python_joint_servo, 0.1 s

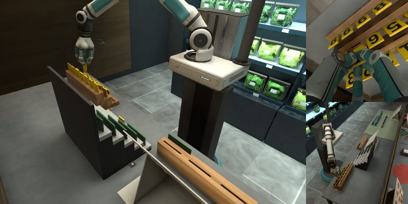R joints 54 41 82 8 53 -59, 459 -510 171, 14 -1 -99, 99 0 14, 11, tips 0 -8 146, 11 -3 148, 8 14 147, -8 14 147, -11 -3 148. Torso joints 748. Base. Camera 925 573 627, -58 -61 -55, -74 68 3
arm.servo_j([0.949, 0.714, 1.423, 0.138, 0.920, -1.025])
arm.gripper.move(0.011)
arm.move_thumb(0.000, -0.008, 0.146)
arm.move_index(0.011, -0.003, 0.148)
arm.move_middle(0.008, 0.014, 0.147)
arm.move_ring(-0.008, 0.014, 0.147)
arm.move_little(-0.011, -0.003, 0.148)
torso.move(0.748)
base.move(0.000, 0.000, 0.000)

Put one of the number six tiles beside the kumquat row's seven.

arm.servo_j([0.927, 0.585, 1.555, 0.132, 0.920, -1.000])
arm.gripper.move(0.000)
arm.move_thumb(0.000, -0.005, 0.144)
arm.move_index(0.005, -0.001, 0.144)
arm.move_middle(0.007, 0.009, 0.144)
arm.move_ring(-0.007, 0.009, 0.145)
arm.move_little(-0.004, 0.000, 0.144)
